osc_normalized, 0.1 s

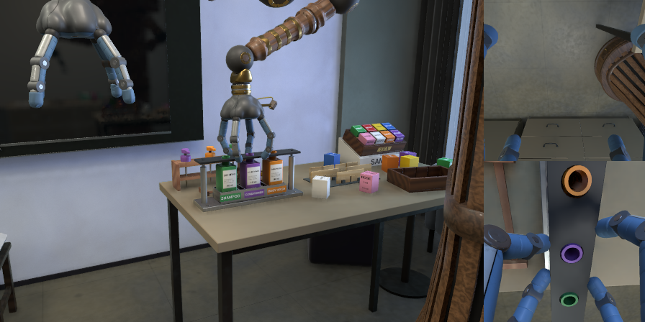R 549 -240 146, -8 5 -100, -16 99 6, 73, tips 0 -35 177, 62 0 178, 1 57 178, -36 -1 178. L 651 265 360, 0 0 -100, 13 -99 0, 195, tips 0 110 179, 110 0 179, 0 -110 179, -110 0 179. Base. Camera -4 834 418, 45 -86 -24, -89 -46 0

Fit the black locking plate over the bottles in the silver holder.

[0.001, 0.000, -0.016, 0.000, 0.000, 0.000, 0.41, 0.000, 0.000, 0.000, 0.000, 0.000, 0.000, 0.000, 0.000, 0.000, 0.000, 0.000, 0.000, 0.000, 0.000, 0.000, 0.000, 0.000, 0.000, -1.00, 0.000, 0.000, 0.000, 0.000, 0.000, 0.000, 0.000, 0.000, 0.000, 0.000, 0.000, 0.000, 0.000, 0.000, 0.000]
